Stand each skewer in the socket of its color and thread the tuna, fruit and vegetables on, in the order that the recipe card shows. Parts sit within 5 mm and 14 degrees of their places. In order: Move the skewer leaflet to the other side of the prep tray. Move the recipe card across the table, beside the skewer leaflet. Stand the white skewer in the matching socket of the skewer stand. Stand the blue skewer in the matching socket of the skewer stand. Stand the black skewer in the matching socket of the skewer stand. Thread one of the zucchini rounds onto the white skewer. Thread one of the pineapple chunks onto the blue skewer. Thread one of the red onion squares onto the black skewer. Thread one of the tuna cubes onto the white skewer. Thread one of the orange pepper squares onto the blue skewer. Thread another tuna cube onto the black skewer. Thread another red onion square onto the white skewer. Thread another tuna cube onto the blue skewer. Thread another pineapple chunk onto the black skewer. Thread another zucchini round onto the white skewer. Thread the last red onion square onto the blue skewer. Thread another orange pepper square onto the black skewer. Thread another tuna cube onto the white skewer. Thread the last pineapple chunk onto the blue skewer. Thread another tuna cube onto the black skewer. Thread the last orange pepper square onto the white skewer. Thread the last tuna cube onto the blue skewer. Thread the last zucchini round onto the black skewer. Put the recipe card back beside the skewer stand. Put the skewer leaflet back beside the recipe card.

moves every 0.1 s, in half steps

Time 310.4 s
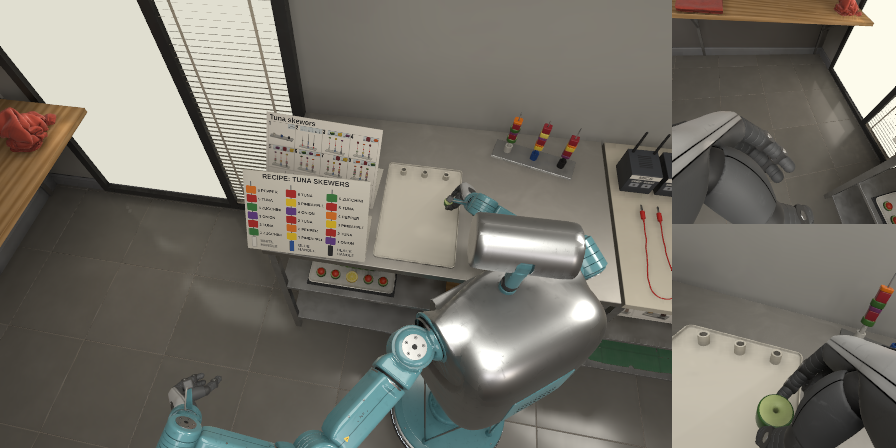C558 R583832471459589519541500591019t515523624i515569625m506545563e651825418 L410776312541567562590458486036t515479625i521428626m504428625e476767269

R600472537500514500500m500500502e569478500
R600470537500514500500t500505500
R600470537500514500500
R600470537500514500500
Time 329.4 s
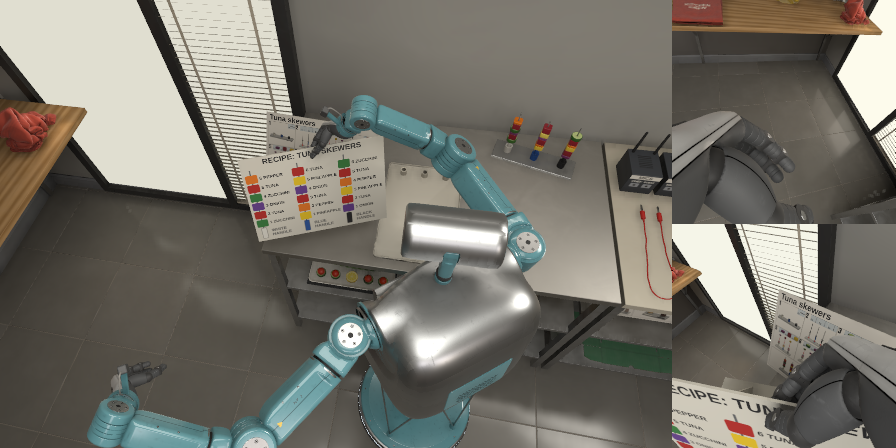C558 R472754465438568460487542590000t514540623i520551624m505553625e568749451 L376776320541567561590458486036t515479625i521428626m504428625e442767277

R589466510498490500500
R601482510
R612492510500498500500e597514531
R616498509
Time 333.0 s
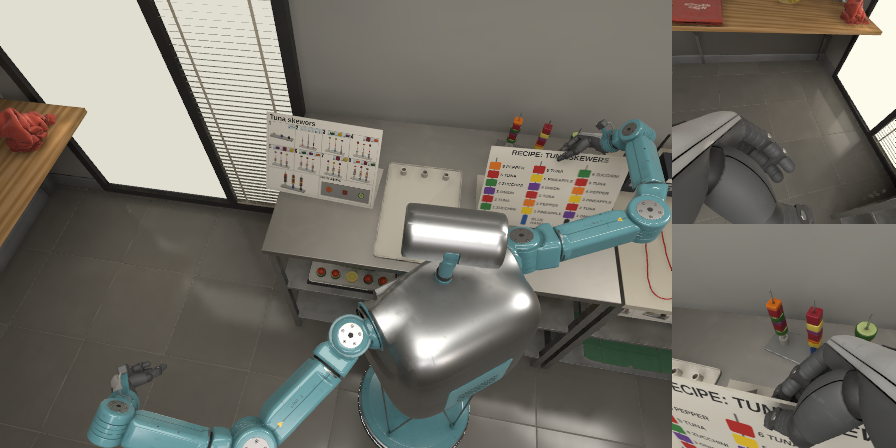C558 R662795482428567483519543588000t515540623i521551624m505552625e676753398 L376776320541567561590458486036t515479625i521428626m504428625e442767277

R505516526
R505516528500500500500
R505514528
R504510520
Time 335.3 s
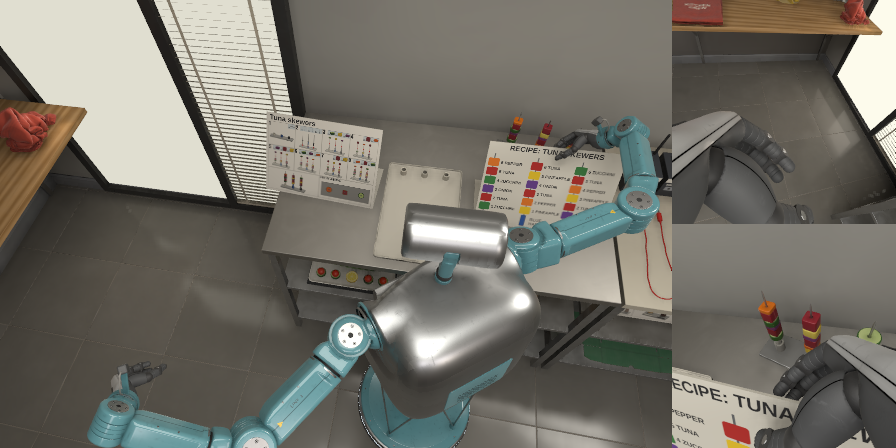C558 R663799490428567483519543588036t515522624i521572625m504573625e674756407 L376776320541567561590458486036t515479625i521428626m504428625e442767277

R501488506
R503472516
R507456525
R505438528
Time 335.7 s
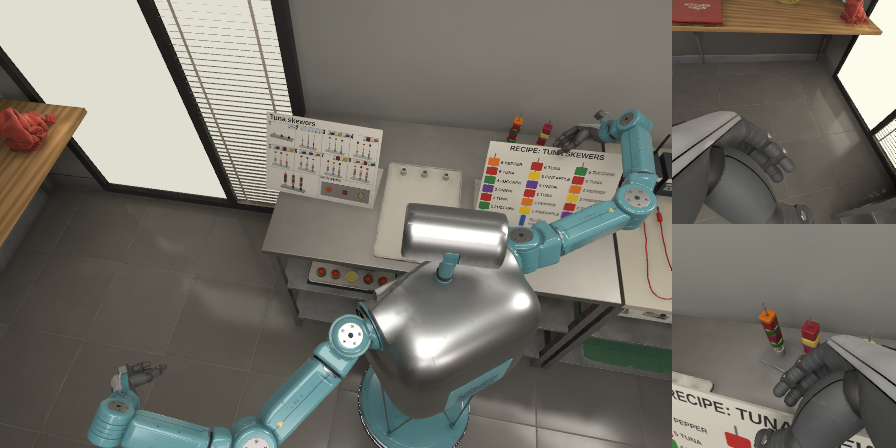C558 R664793493428567483519542588036t515521624i521572625m504573625e673757410 L376776320541567561590458486036t515479625i521428626m504428625e442767277

R504422524
R503420514
R501432506
R500454500
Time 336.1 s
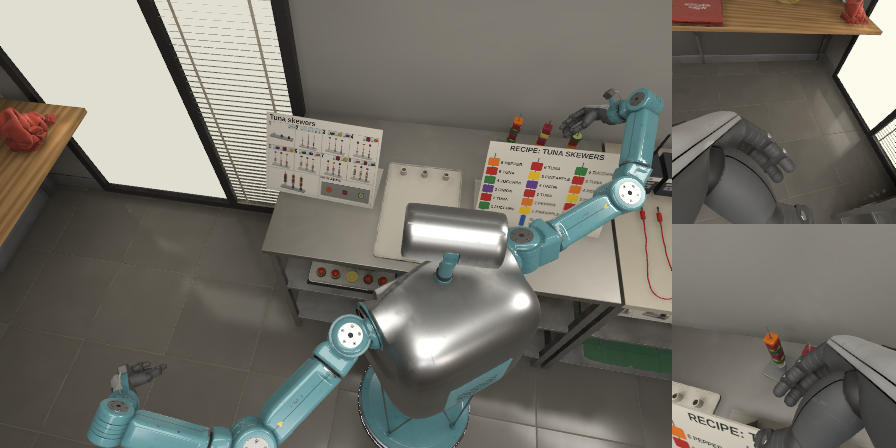C558 R665778496428568484520542588036t515521624i521572625m504573625e669758419 L376776320541567561590458486036t515479625i521428626m504428625e442767277

R500480500
hold
hold
hold
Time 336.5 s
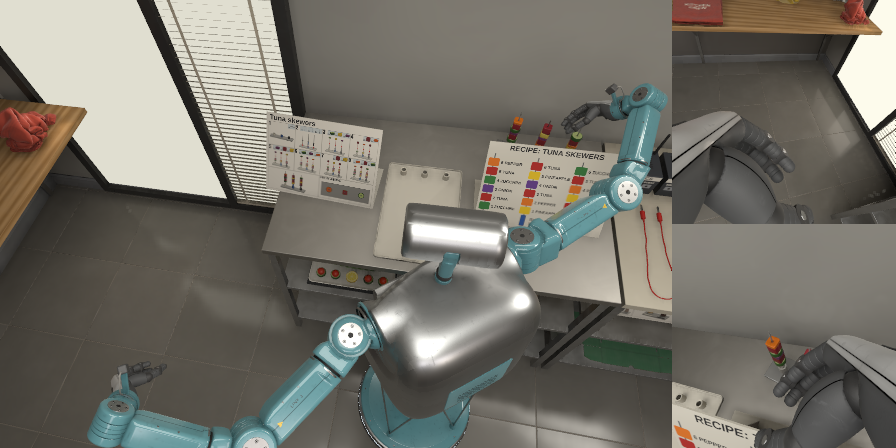C558 R665775496428567483520543588036t515521624i521572625m504573625e668758421 L376776320541567561590458486036t515479625i521428626m504428625e442767277

B505506500
B513517500
B522528499
B530537499
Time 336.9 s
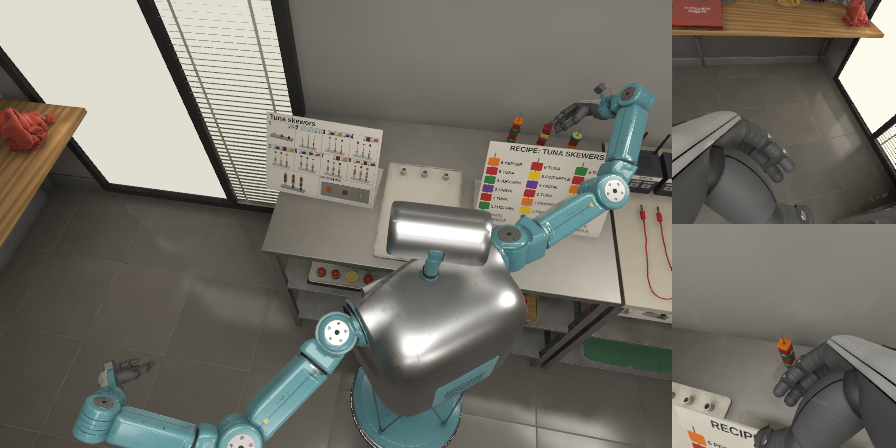C558 R654775498428567484520542588036t515521624i521572625m504573625e660758422 L366775322541567561590458486036t515479625i521428626m504428625e433767279

B534543499
R498500500 B536545499
B535543499
B531538499
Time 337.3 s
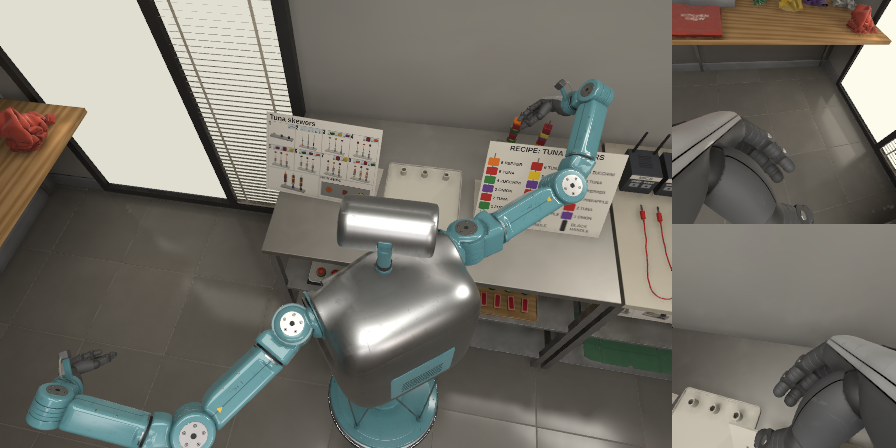C558 R632775503428568484520542588036t515521624i521572625m504573625e636758427 L343776328542567561589458486036t515479625i521428626m504428625e409767285

B524531499
B516521499
B507509500
hold
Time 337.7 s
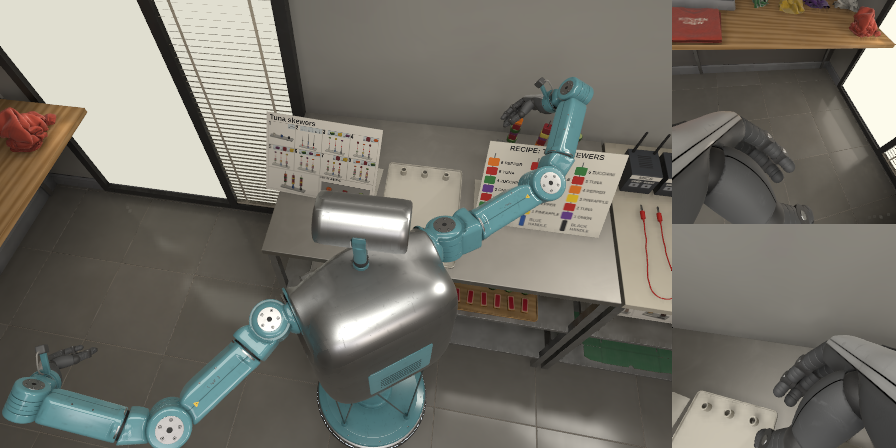C558 R620775505428568484520542588036t515521624i521572625m504573625e624758430 L330776331542567561589457485036t515479625i521428626m504428625e396767287

hold
hold
hold
hold
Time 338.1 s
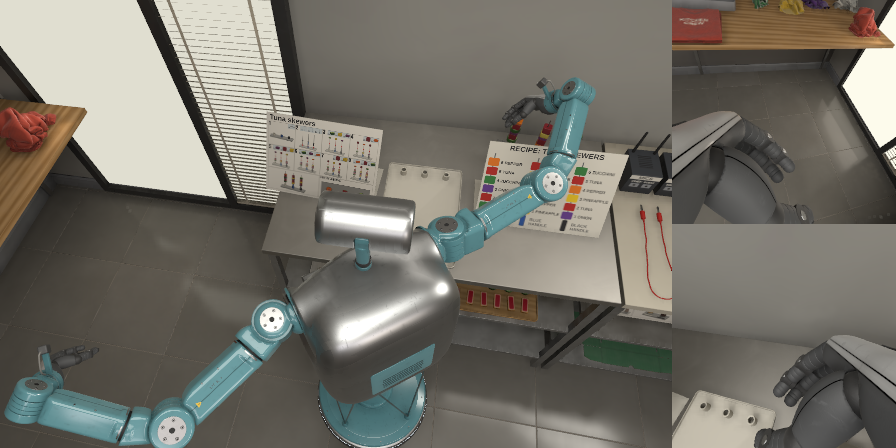C558 R621775505428568484520542588036t515521624i521572625m504573625e625758429 L332776331542567561589458485036t515479625i521428626m504428625e397767287

hold
hold
hold
R487494508t500498500i501502500m500501500
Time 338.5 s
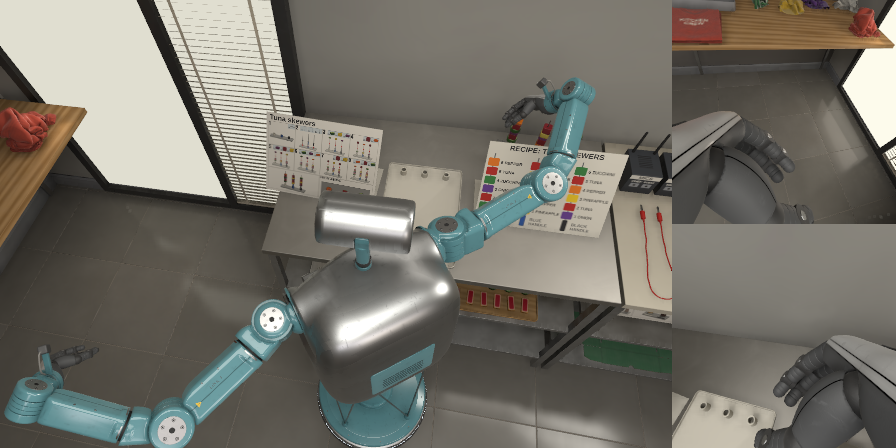C558 R621775505428567484520542588036t515521624i521572625m504573625e625758429 L332776331542567561589458485036t515479625i521428626m504428625e397767287

R475488519t500496500i501504500m500504500
R454480537
R434470551
R420464562500502500500
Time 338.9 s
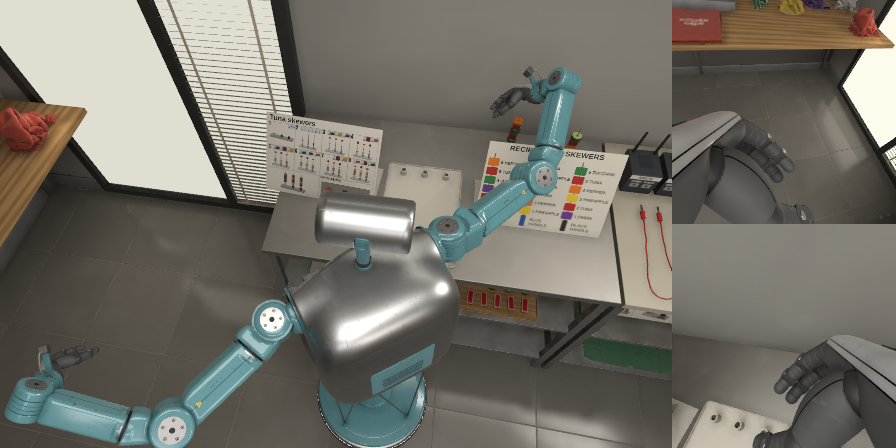C558 R612771512428567484520542588043t515518624i522576625m504576625e620759437 L332776331542567561589458485036t515479625i521428626m504428625e397767287

R416462563
R414466561
R411472555
R407482548500502500500
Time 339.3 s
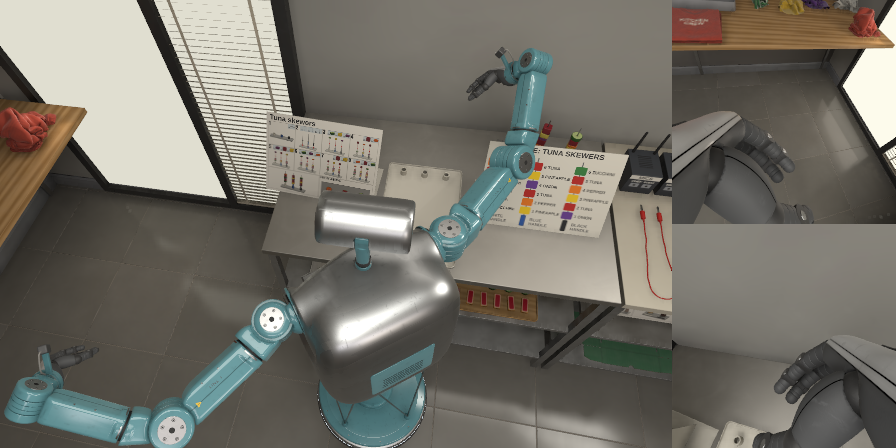C558 R592763526428568485521543588043t515518624i522576625m504577625e608758450 L332776331542567561589458485036t515479625i521428626m504428625e397767287

R405492538
R401504527
R396514520500502500500e487520508
R392522512
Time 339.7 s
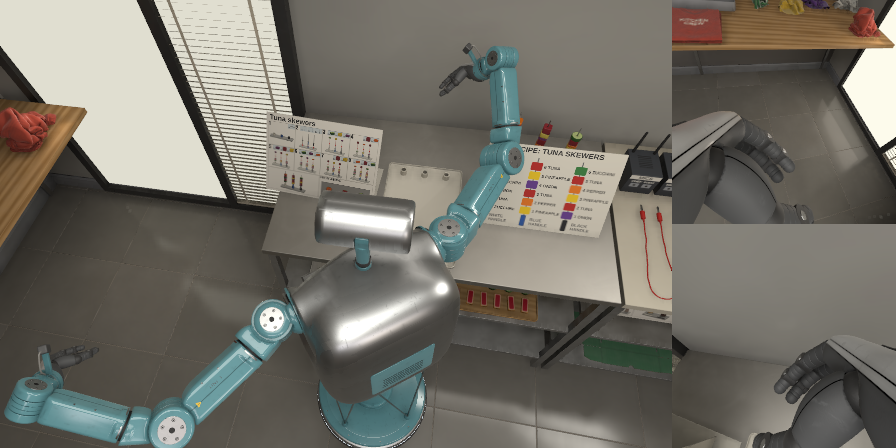C558 R570765532428568486523542588043t515518624i522576625m504577625e603760455 L332776331542567561589458485036t515479625i521428626m504428625e397767287

R392526508
R392526508
R392526508500502502500
R391526506
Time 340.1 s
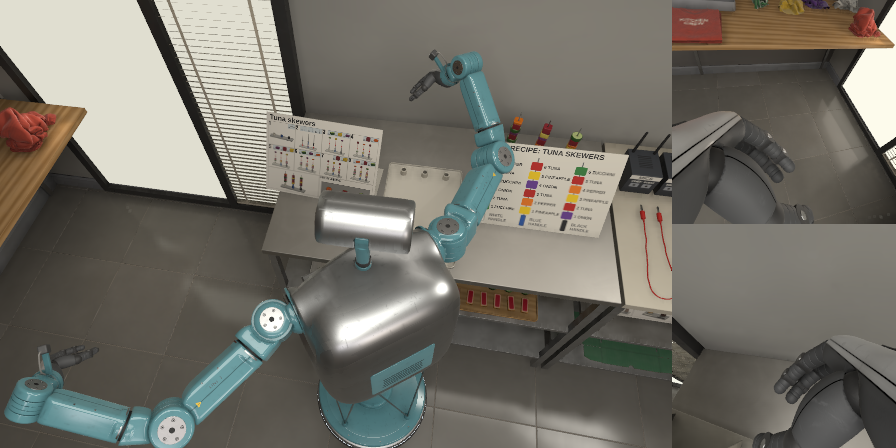C558 R547770533428568486523542588044t515518624i522576625m504577625e598765458 L332776331542567561589458485036t515479625i521428626m504428625e397767287

R391528506
R392526508
R392526508500502500500
R391526506
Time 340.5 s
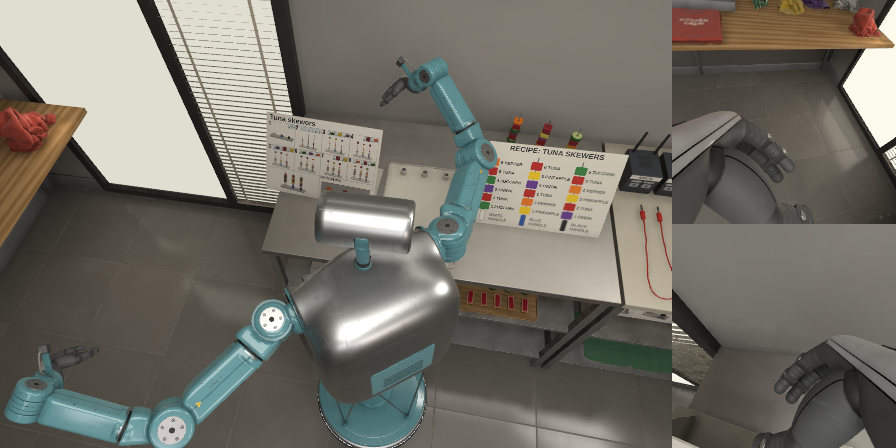C558 R524776535428568487524543587044t515518624i522576625m504577625e588768463 L332776331542567561589458485036t515479625i521428626m504428625e397767287

R391526506e441506521
R391528506e439502520
R392526508500502500500
R390526509
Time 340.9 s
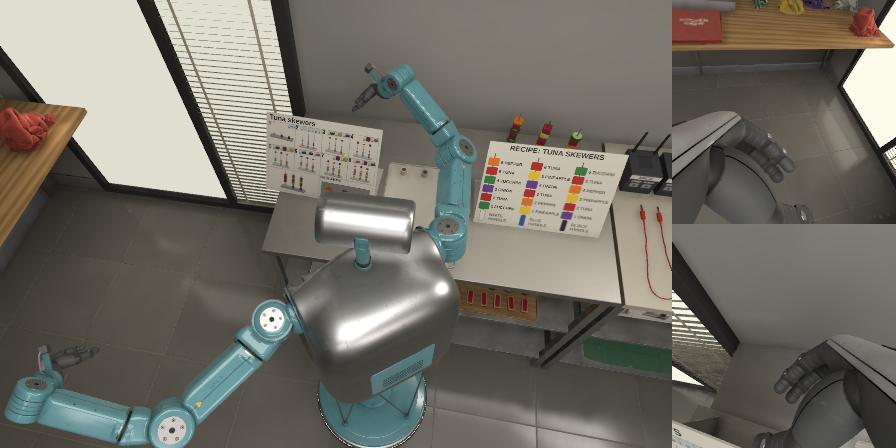C558 R501782536427568487524543587044t515518624i522576625m504577625e574769468 L332776331542567561589458485036t515479625i521428626m504428625e397767287

R391526506
R395526505
R403524506500502500500
R426518506
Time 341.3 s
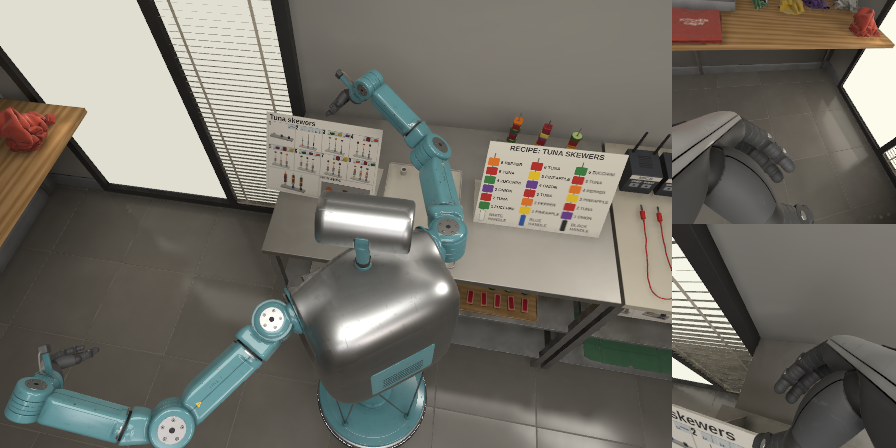C558 R480787538428568487525543587044t515518624i522576625m504577625e556769470 L332776331542567561589458485036t515479625i521428626m504428625e397767287

R454512503502502502500
R480506502
hold
R500500500
hold
